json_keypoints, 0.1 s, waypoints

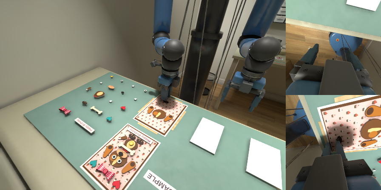R 346 -67 30, -8 -5 -100, 99 -15 -7, 21. L 283 217 54, 0 0 -100, -15 -99 0, 94. Base. Camera 866 81 423, -72 -37 -59, -47 89 1
{"right": {"points": [355.8, -62.0, 149.8, 326.0, -64.3, 31.7, 366.7, -70.6, 28.8]}, "left": {"points": [282.6, 216.5, 174.0, 274.3, 160.2, 54.0, 291.5, 272.8, 54.0]}, "base": [0.0, 0.0, 0.000]}

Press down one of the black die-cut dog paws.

{"right": {"points": [355.0, -62.3, 149.2, 325.9, -64.2, 31.0, 366.6, -70.6, 28.3]}, "left": {"points": [282.9, 216.9, 174.1, 274.3, 160.0, 54.4, 291.5, 272.5, 53.8]}}
